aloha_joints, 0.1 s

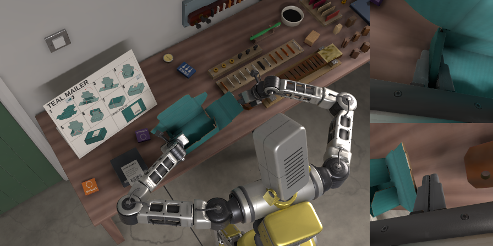R joints 85 40 -80 101 -92 66 53, 501 -66 100, 25 46 -85, 19 -89 -42, 0. L joints 83 71 -98 126 -132 55 88, 464 243 28, 60 -13 -79, 21 -92 32, 9. Torso joints 328. Base. Camera -226 448 1638, 42 -15 -90, -33 -94 1
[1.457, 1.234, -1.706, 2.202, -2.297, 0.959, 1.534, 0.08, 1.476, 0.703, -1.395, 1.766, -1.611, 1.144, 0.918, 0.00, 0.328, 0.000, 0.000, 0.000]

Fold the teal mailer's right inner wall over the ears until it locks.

[1.476, 1.170, -1.708, 2.200, -2.301, 1.081, 1.532, 0.06, 1.465, 0.691, -1.355, 1.763, -1.563, 1.116, 0.933, 0.14, 0.328, 0.000, 0.000, 0.000]
